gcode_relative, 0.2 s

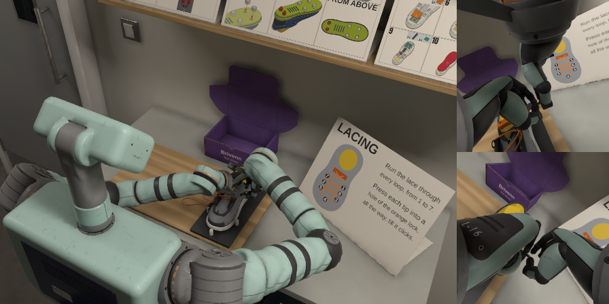R 517 -89 143, -19 15 -97, 98 -2 -20, 3, tips 14 28 90, 15 51 92, 5 36 60. L 519 -75 143, 23 -41 -88, -97 -4 -24, 0, tips 15 -32 91, 16 -43 92, 6 -37 56. Base. Camera -366 -492 1150, 66 37 -65, 49 -87 0

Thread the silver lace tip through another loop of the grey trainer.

T1 G91 G1 X0.0 Y0.0 Z0.0 A0.0 B0.0 C0.0 S2.6
T1 M100 (middle) 0.0 -0.3 1.3
T2 M100 (middle) 0.0 -1.1 -3.0
